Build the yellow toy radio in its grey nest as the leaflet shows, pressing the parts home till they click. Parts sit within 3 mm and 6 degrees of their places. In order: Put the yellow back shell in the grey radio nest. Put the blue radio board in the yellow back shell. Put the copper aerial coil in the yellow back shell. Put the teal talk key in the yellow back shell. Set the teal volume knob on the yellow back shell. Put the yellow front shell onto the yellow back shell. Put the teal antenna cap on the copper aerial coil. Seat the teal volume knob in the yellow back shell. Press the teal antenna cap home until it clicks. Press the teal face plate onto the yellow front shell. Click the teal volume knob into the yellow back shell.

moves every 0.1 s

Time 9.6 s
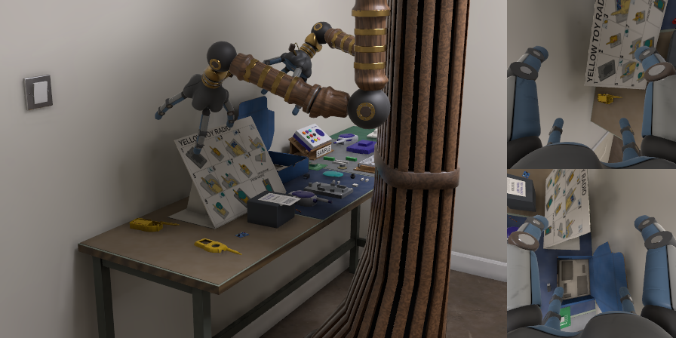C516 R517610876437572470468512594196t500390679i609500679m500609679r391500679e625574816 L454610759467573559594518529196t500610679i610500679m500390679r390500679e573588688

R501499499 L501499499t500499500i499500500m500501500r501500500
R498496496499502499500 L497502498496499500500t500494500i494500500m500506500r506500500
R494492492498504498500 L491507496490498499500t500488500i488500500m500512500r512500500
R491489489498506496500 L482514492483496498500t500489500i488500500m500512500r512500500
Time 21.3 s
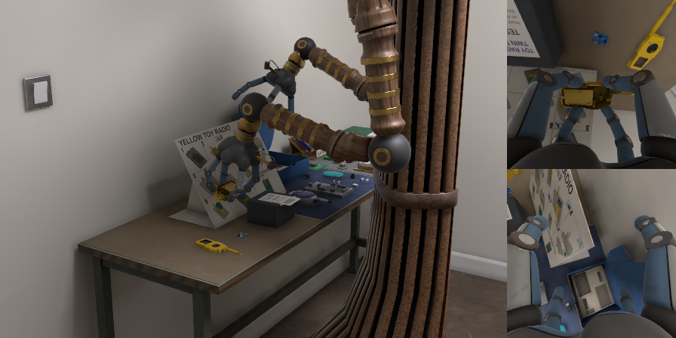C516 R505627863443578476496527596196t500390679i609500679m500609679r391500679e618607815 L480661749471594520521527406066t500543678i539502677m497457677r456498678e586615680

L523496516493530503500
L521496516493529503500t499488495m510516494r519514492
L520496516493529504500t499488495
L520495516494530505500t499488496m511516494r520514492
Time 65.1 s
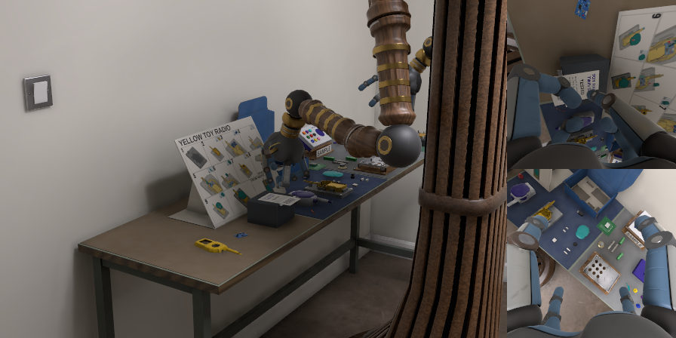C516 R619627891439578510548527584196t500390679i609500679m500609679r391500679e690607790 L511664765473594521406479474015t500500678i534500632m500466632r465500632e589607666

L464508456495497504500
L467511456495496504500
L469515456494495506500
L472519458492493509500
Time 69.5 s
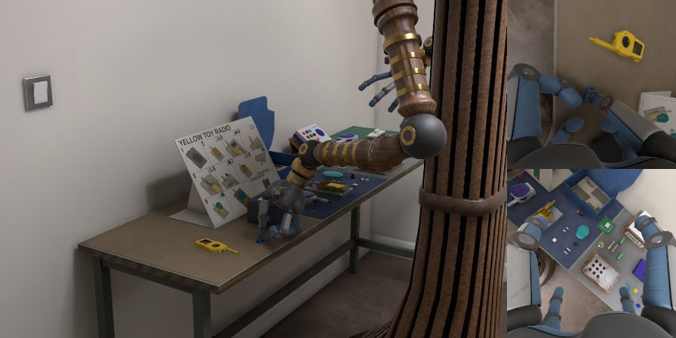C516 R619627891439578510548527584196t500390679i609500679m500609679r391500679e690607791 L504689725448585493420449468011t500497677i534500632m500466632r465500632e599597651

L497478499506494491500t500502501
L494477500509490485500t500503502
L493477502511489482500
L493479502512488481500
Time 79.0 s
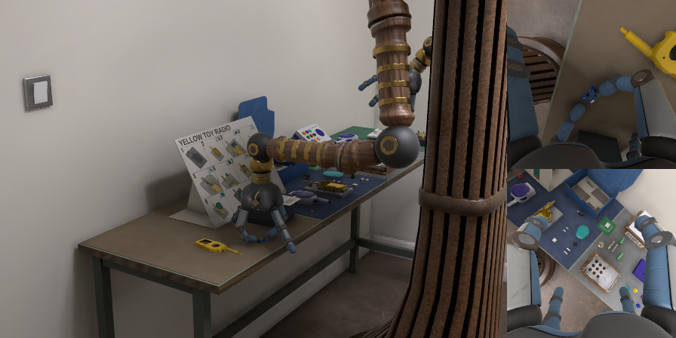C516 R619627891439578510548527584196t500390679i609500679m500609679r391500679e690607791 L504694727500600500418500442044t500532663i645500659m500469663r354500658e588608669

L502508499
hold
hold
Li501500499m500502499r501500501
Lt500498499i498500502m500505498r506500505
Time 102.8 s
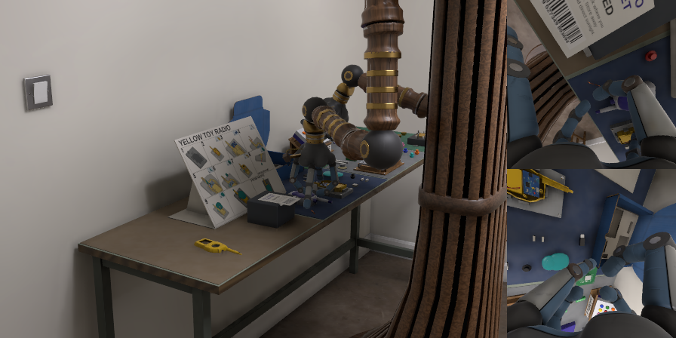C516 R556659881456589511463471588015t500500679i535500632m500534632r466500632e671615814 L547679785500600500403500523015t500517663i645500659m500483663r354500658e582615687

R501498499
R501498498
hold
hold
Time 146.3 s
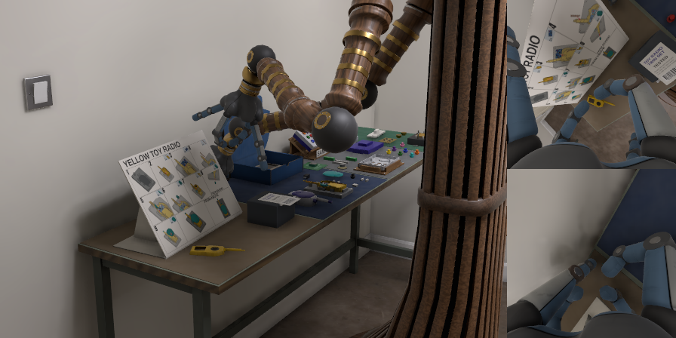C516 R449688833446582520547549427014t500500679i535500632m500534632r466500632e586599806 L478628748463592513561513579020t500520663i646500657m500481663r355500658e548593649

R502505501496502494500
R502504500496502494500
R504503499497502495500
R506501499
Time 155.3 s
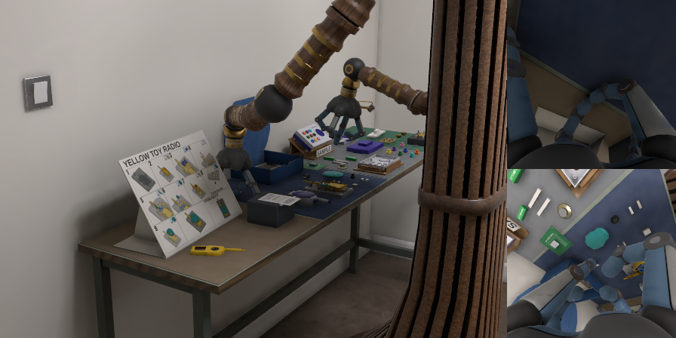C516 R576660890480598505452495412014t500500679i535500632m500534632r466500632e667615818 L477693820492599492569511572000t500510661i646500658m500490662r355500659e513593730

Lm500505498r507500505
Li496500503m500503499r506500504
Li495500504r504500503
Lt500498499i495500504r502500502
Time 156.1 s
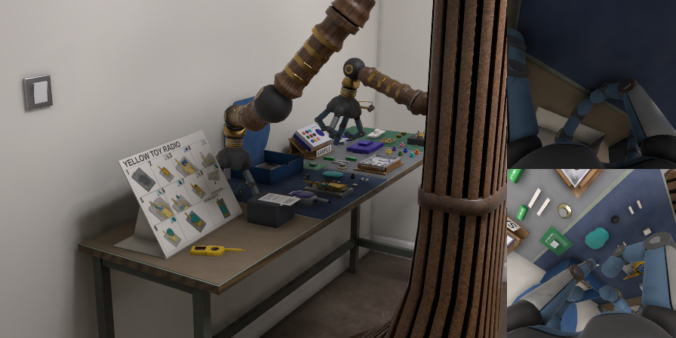C516 R576660890480598505452495412014t500500679i535500632m500534632r466500632e666615818 L477692820493599492569511572005t500513662i640500662m500488661r360500662e513593730

Lt500507501
Lr498500498
Lr497500497
Lr497500497
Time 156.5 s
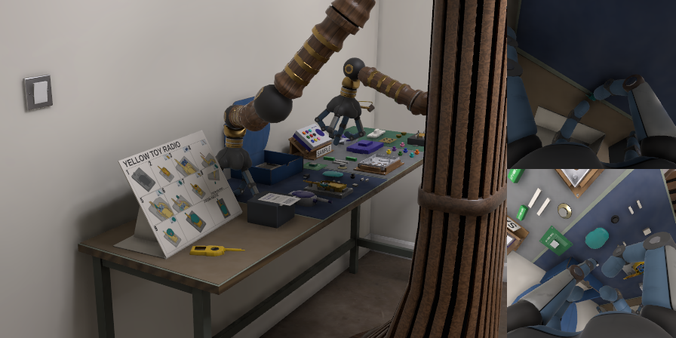C516 R576660890480598505452495412014t500500679i535500632m500534632r466500632e667615818 L477692820492599492569511572020t500520663i645500658m500480663r358500661e513593730

L501500499501499500500r495500496
L500502498502498498500r497500497
L500504498503499498500r496500496
L500504499
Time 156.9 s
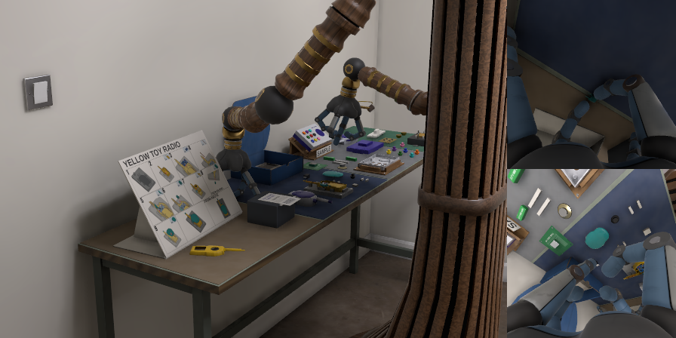C516 R576660890480598505452495412014t500500679i535500632m500534632r466500632e667615818 L478694820495600495568507573020t500520663i645500658m500480663r355500658e514593729

L501503499500500500500r499500499
L501503500
L500502500
L500501499
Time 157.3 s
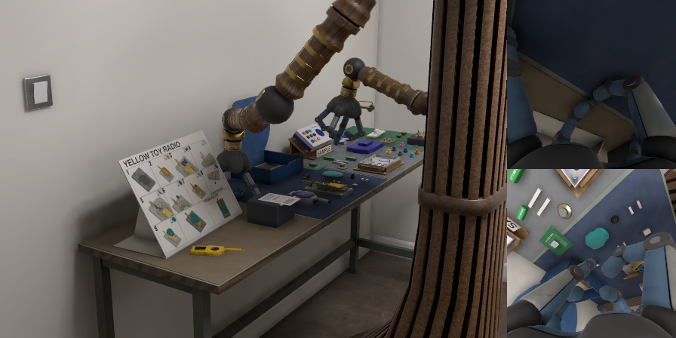C516 R576660890480598505452495412014t500500679i535500632m500534632r466500632e667615818 L478695820495600495568508573019t500519662i645500658m500480663r354500657e514593730

hold
Lt500502502
hold
L500500499499499501500
L500499499497498503500
L500499499495498504500t500503503
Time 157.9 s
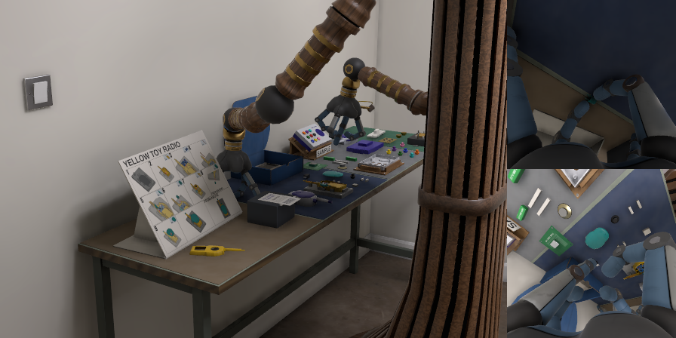C516 R576660889480598505452495412014t500500679i535500632m500534632r466500632e666615818 L478694820493600493567510574019t500519662i645500658m500480663r354500657e514593731

L500498500494498505500
L500498500495497505500
L501498500495498505500
L501498499496499504500
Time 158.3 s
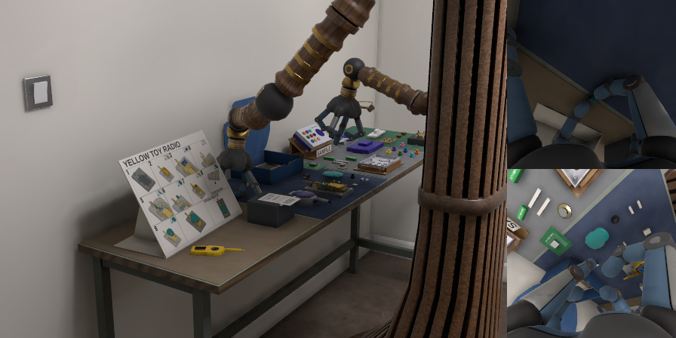C516 R576660890480598505452495412014t500500679i535500632m500534632r466500632e666615818 L477694820487598485563520575020t500520663i645500658m500480663r354500657e514592736

hold
hold
Lt500497500m500503500
Lt500494499m500505500
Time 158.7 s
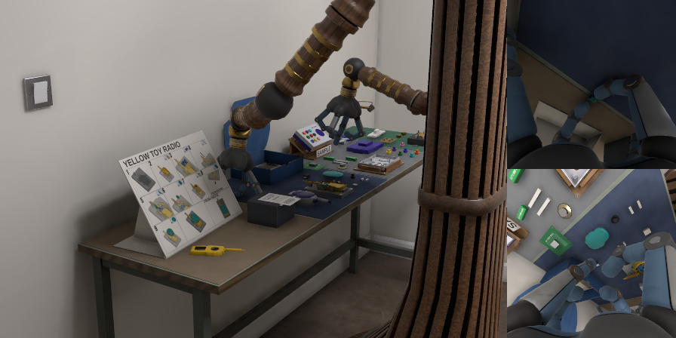C516 R576660890480598505452495412014t500500679i535500632m500534632r466500632e667615818 L477693820485597483562522575020t500520664i645500658m500481663r354500657e514592737

L500500499t500494499m500505500
Lt500494500m500505500
Lt500495500m500505500
Lt500495500m500505500
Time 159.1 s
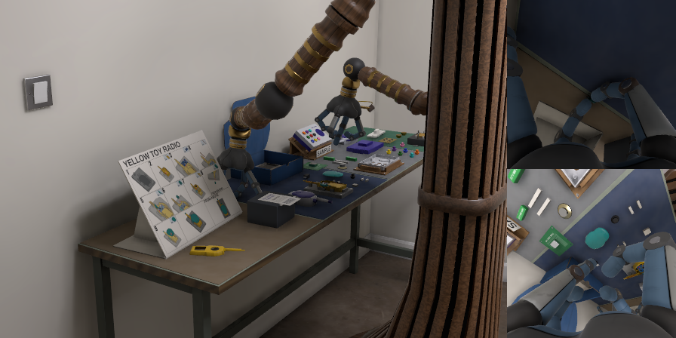C516 R576660890480598505452495412014t500500679i535500632m500534632r466500632e667615818 L477694820485597483562522575006t500512663i645500658m500486664r354500657e514592737

Lt500498499m500503498
Lt500496496i497500503m500508493r505500504
Lt500493493i494500505m500513488r508500506
Lt500491492i492500506m500515487r508500506
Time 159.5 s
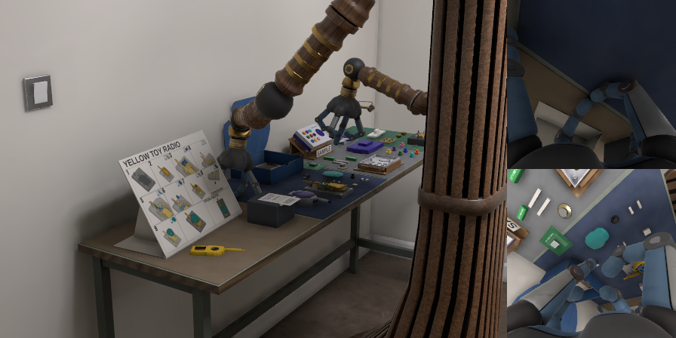C516 R576660890480598505452495412014t500500679i535500632m500534632r466500632e667615818 L477694820485597483562522575006t500512663i643500660m500487664r358500661e514592737

Li492500506r508500506
Lt500490493i492500506r508500506
Li492500505r508500505
Li492500505r508500505
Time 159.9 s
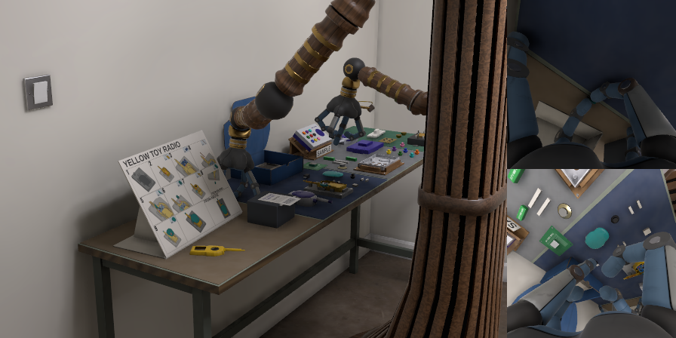C516 R576660890480598505452495412014t500500679i535500632m500534632r466500632e667615818 L477694820485597483562522575006t500512664i633500667m500487664r368500668e514592737

Li492500505m500516488r508500505
L500499499i492500505r508500505
L501497499501500499500i492500505r508500505
L501495499503500498500i491500505r508500505e496498495
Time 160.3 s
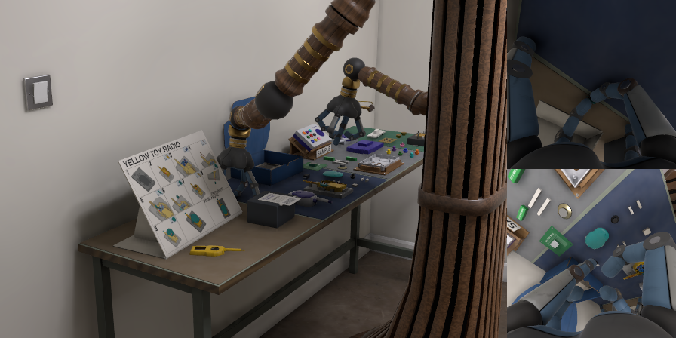C516 R576660890480598505452495412014t500500679i535500632m500534632r466500632e667615818 L477693821486598483563522575006t500512664i626500672m500486664r374500671e514592736

L502497499506500495500i491500504r508500504e497501488
L502498499509500492500i492500504r508500504
L503500499511499491500
L503500500512500491500
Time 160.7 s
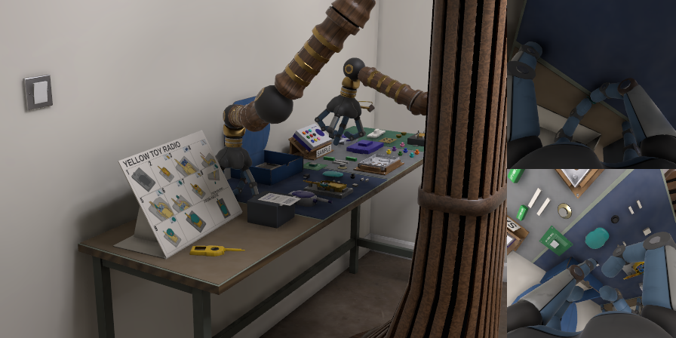C516 R576660890480598505453495412014t500500679i535500632m500534632r466500632e666615818 L478692821496600495564506577006t500512664i619499676m500486664r381499675e514594729

L503501500512500490500
L504501500511500490500
L503501500510500492500
L503502501509500493500e503502492
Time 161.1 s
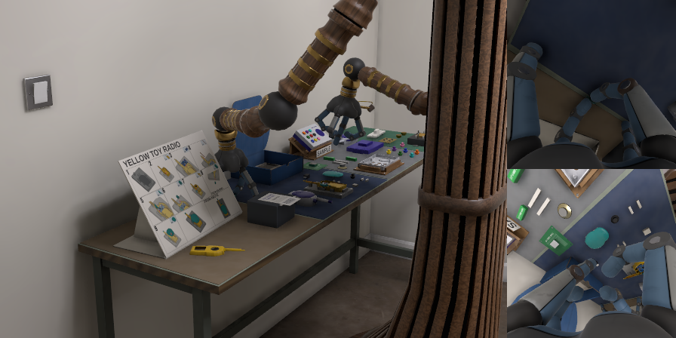C516 R576660889480598505452495412014t500500679i535500632m500534632r466500632e666616818 L479692822509599511563485576006t500512664i618499676m500486664r382499676e517597722

L503501500506500495500
hold
hold
hold
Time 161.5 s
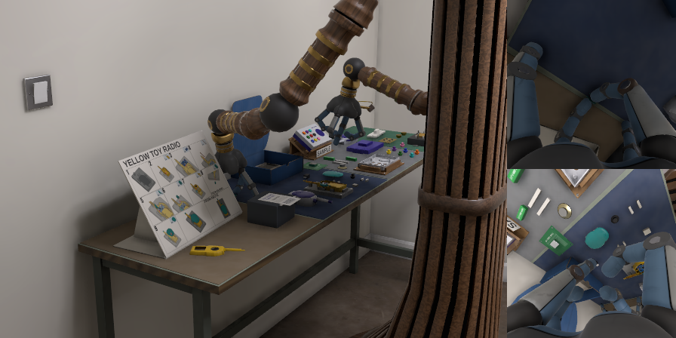C516 R576660889480598505452495412014t500500679i535500632m500534632r466500632e666615818 L480692822513598516562479575006t500512664i618499676m500486664r382499676e517597721

L502503500
L502505500
L502507499
L502508499
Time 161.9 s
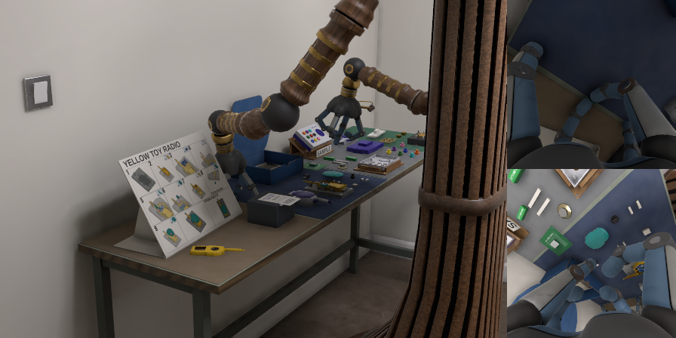C516 R576660889480598505452495412014t500500679i535500632m500534632r466500632e666615818 L480692822513598517562479575006t500512664i618500676m500486664r382500676e517597721

hold
hold
Lt500495496i499500501m500508494r502500501
Lt500499500i501500500m500501500r501500500
Lt500501500i501500500m500499500
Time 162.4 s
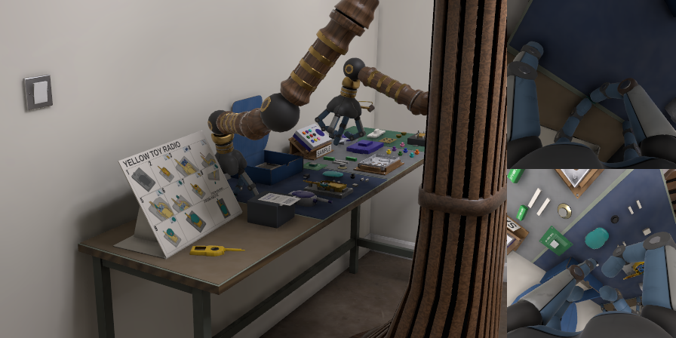C516 R576660889480598505452495412014t500500679i535500632m500534632r466500632e666615818 L479692822513598517562479575006t500512664i618501676m500486664r381501675e517597721

Lt500502500i500499500m500498500
Lt500503500i499499500m500497500r500499501
L503507500t500504500m500496500r501499501
Lt500507499i509499496m500494499r490499495
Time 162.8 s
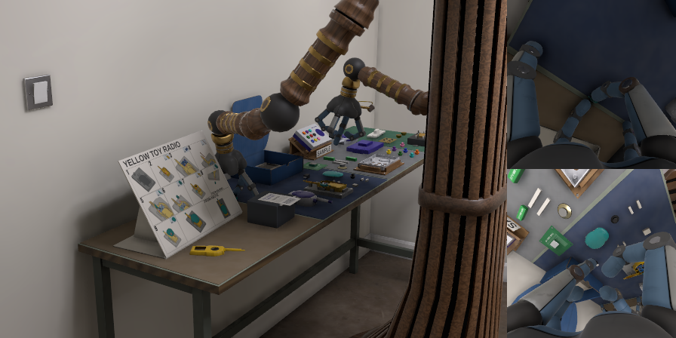C516 R576660889480598505452495412014t500500679i535500632m500534632r466500632e666615818 L479692822513598517562479575012t500515664i618501676m500484664r381501675e517597721

Li514499492m500496499r489499494
Li518499489r476499485
Lt500501500i523499482r482499488
Li521499482r485499488
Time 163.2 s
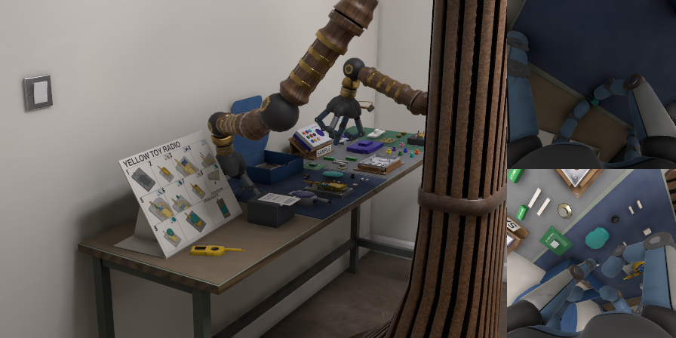C516 R576660890480598505452495412014t500500679i535500632m500534632r466500632e666615818 L480694822513598516562479575020t500520663i639500663m500481662r359500662e517597721

Li510500491m500499501r493500493
Li500501500r495500495
Li496500504r497500497
L501501500498500502500m499499502
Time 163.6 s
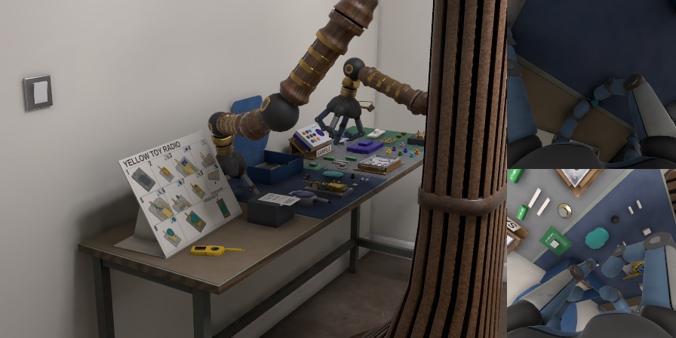C516 R576660889480598505452495412014t500500679i535500632m500534632r466500632e666615818 L480694822513598516563479575020t500520663i648500656m501481662r358500661e517597722

L502500500494501505500r497500497
L503499500491502507500m499498502r497500497
L503498500490502508500r497500497
L503497501490502509500r497500497
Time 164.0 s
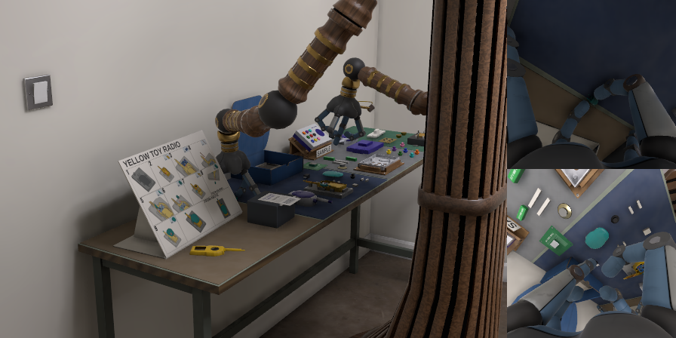C516 R576660890480598505452495412014t500500679i535500632m500534632r466500632e666615818 L480694822504600504565494575021t500520663i646500657m500480663r360500662e516596726

L503497500490502508500r497500497e493492517
L502498500493501506500m500500499r497500497
Lr497500497
hold
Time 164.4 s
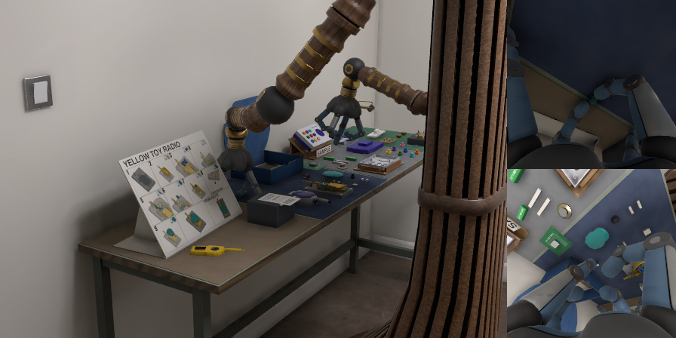C516 R576660890480598505452495412014t500500679i535500632m500534632r466500632e666615818 L481693822495600494566507574021t500520663i646500657m500480663r362500665e514594730

hold
hold
L501499498497500503500
L501499498493501506500r494500495
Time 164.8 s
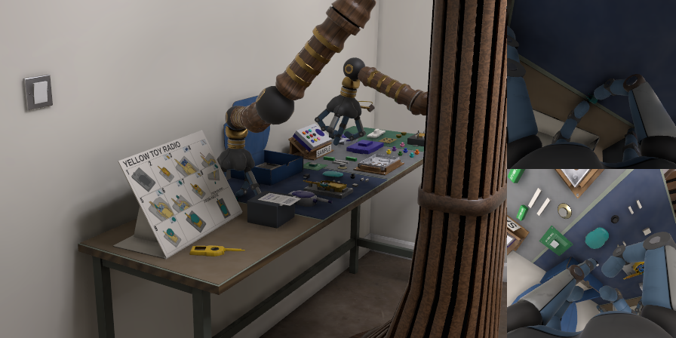C516 R576660889480598505452495412014t500500679i535500632m500534632r466500632e667615818 L480693822494600493566510574021t500520663i646500657m500480663r363500665e514594731

L502499499492501507500
L501499499493500506500
L501499499496500504500r495500496
Lr495500496
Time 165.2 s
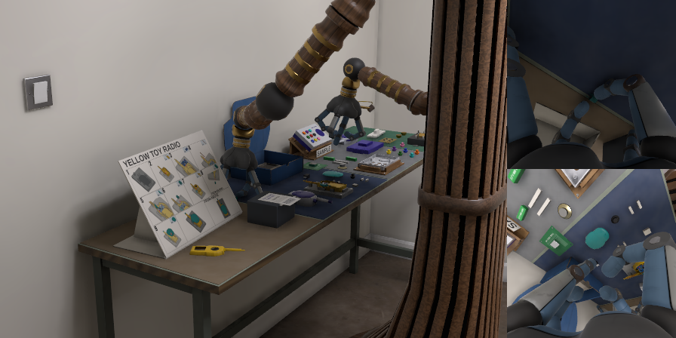C516 R576660890480598505452495412014t500500679i535500632m500534632r466500632e666615818 L480693821485597483565522572021t500520663i646500657m500480663r360500663e514592736

L501500498r495500496
Lr496500496
hold
Lr497500497
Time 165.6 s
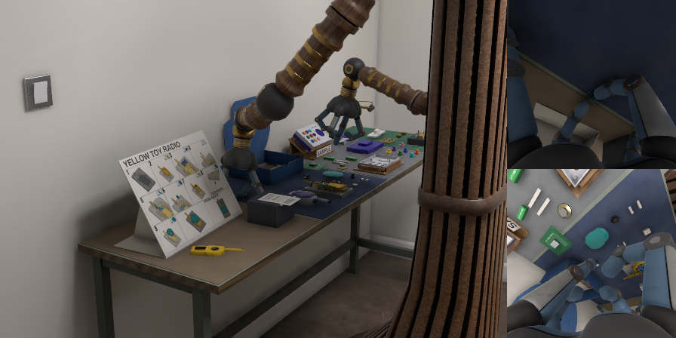C516 R576660890480598505452495412014t500500679i535500632m500534632r466500632e667615818 L480693821485597483566523572021t500520663i646500657m500480663r357500661e514592736

Lt500495500m500505500r497500497
hold
Lt500495500
Lt500495500m500505500
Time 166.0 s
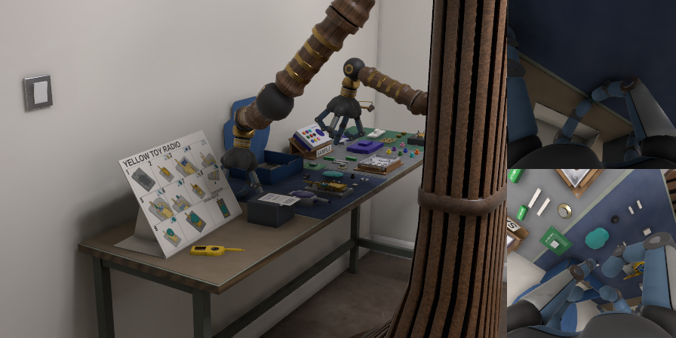C516 R576660890480598505452495412014t500500679i535500632m500534632r466500632e667615818 L480693821485597483566523572011t500515663i646500657m500484663r358500661e514592736

Lt500495500m500505500
Lt500495500m500505500
Lt500499499m500502498
Lt500496496i495500504m500508493r499500499
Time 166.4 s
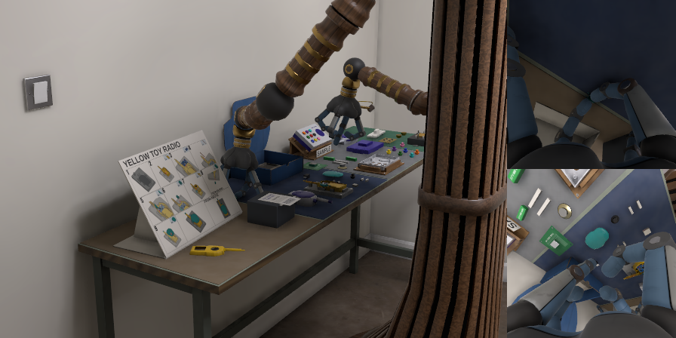C516 R576660890480598505452495412014t500500679i535500632m500534632r466500632e667615818 L481693821485597483566523572006t500512663i646500657m499486664r358500661e514592736

Lt500493493i493500506m500513489r503500502
Lt500491493i492500506m501515489r506500505
Li492500506r506500505
Li492500506m500515488r505500503
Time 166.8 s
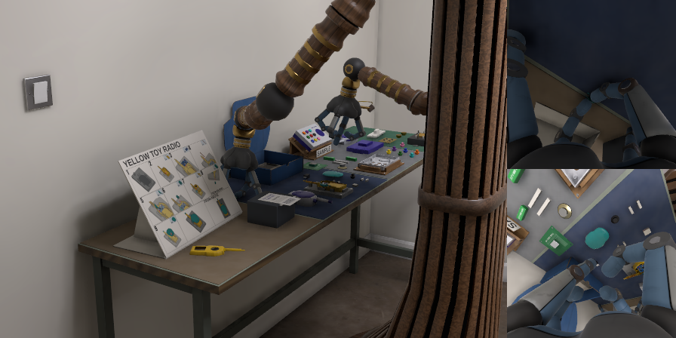C516 R576660890480598505452495412014t500500679i535500632m500534632r466500632e666615818 L480693821485597483566523572006t500512663i636500665m500486664r366500668e514592736

Li492500505r504500503
Li492500505r504500503
Li492500505r505500503
L500500499502500498500i492500505r502500501
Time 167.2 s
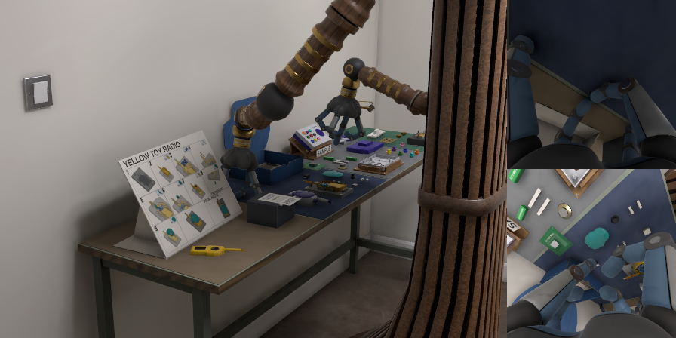C516 R576660890480598505452495412014t500500679i535500632m500534632r466500632e666615818 L481693821485598484566522572006t500512663i628500670m500486664r371500671e514592736

L499500498505500496500i492500505
L499500497508500494500i491501505r504500502e498502485
L500500496509500492500
L499500496509500491500i492500504r506500504
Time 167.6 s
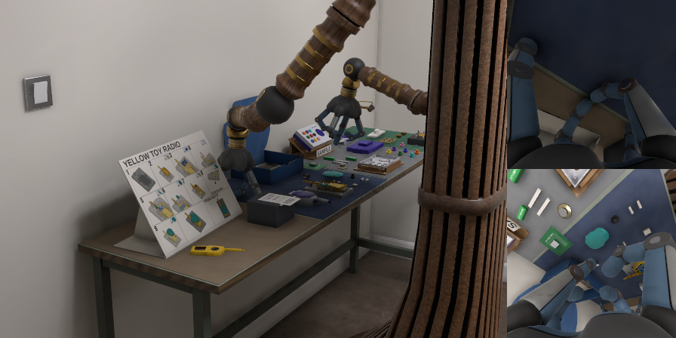C516 R576660890480598505452495412014t500500679i535500632m500534632r466500632e666615818 L480693821495600495567507574006t500512663i625500673m500486664r371500671e514593730

L499501497509500491500i492500504r507500504
L499501497509500491500
L499501497509500491500i492500504r504500502
L499502497509500492500r505500503
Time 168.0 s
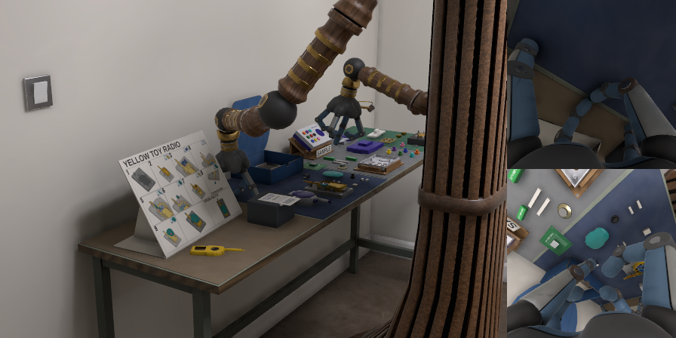C516 R576660889480598505452495412014t500500679i535500632m500534632r466500632e666615818 L480693821507599509567489573006t500512663i623500673m500486664r373500672e516596723

L500502497508500492500m499516488r506500503
L501502497506500494500
hold
Lr507500504
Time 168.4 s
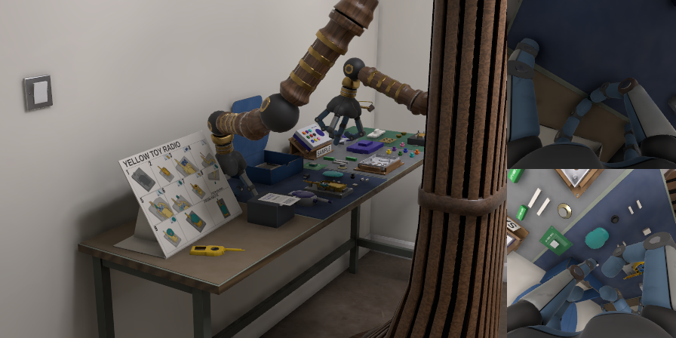C516 R576660889480598505452495412014t500500679i535500632m500534632r466500632e666615818 L480693820514598515566479572006t500512663i623501673m500486664r374501672e517597720

hold
hold
Lt500492494i507500496m499516487r494500496
Li509500495r493500495
Lr492500495
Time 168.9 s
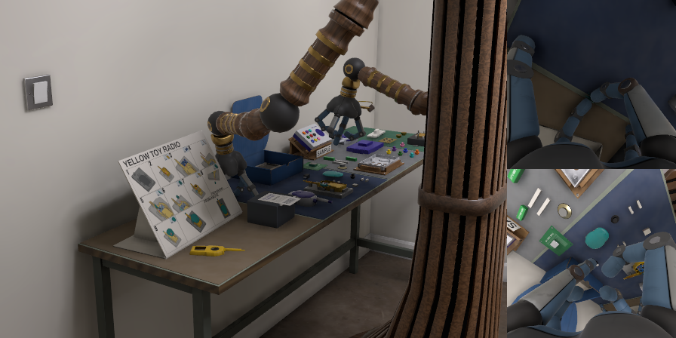C516 R576660889480598505452495412014t500500679i535500632m500534632r466500632e666615818 L480693820514598515566479572006t500512663i630501670m500487663r369501669e517597720

Li507500495r492500494
Li504500497r493500495
Lt500491493i503500497m499515488r494500496
L501500500i504500497
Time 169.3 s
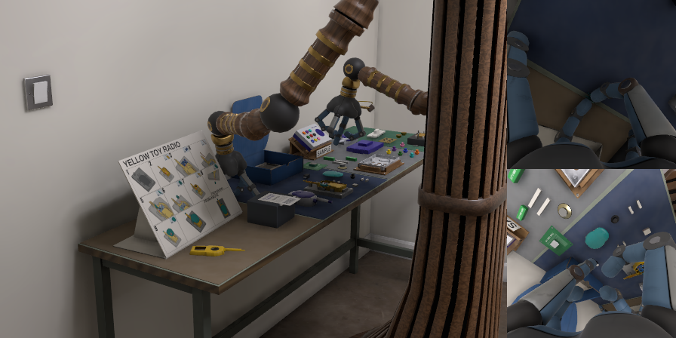C516 R576660889480598505452495412014t500500679i535500632m500534632r466500632e666615818 L480693820514598515566479572006t500512663i635501666m500487663r360501663e517597720

hold
hold
L501501499
hold
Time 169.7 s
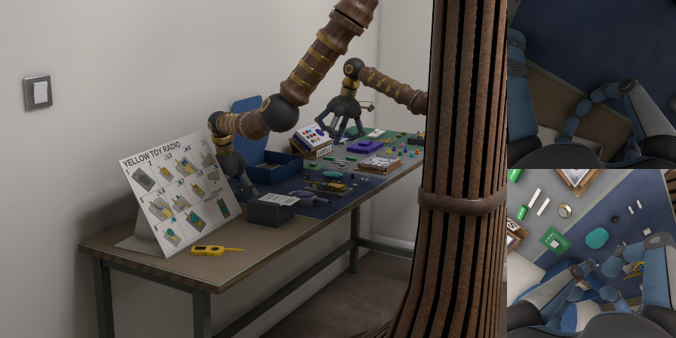C516 R576660889480598505452495412014t500500679i535500632m500534632r466500632e666615818 L480693820514598515566479572006t500512663i638501664m500487663r360501663e517597720

hold
Lt500493495i501500499m499512491r498500498
Lt500498498m500504497r499500499
Lt500501500i499500500m500499500r500500501
Lt500501500i499500501r499500499
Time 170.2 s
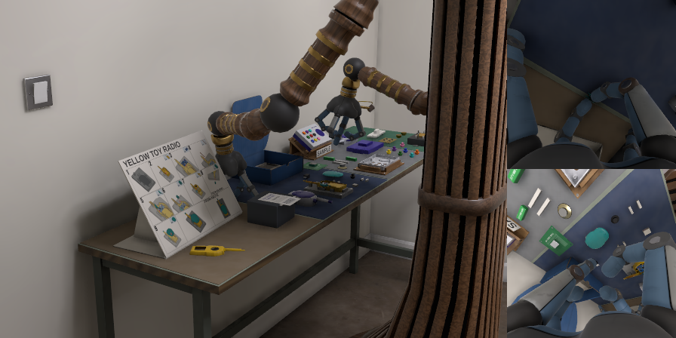C516 R576660889480598505452495412014t500500679i535500632m500534632r466500632e666615818 L480693820514598515566479572007t500513663i637501664m500487663r364501666e517597720

Lt500502500m500497500
L501500500t500503500m500497500
Lt500507500i501500499m500494500r495500496
Li505500496r494500495
